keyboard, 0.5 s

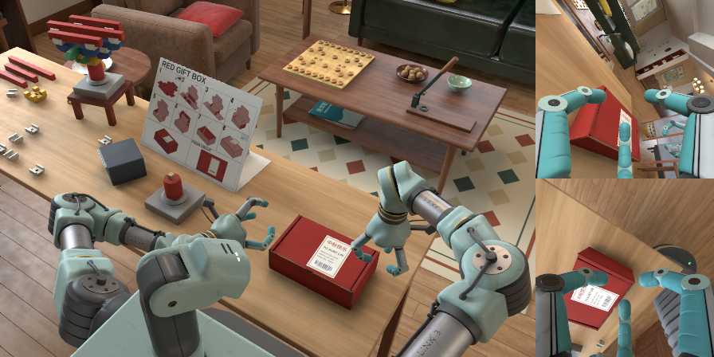R 259 902 725, 0 100 -1, -54 0 -84, 45, tips 0 -33 134, 26 15 133, -25 15 133. L -11 894 858, 71 17 68, 12 -98 12, 59, tips 0 38 139, 32 -18 139, -33 -19 139. Base. Camera 1806, 0 67 74, 100 0 0

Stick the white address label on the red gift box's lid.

R> a74 f44 w45 e1 x13 thumb 0 6 -1 index -8 -5 -4 middle 8 -5 -4
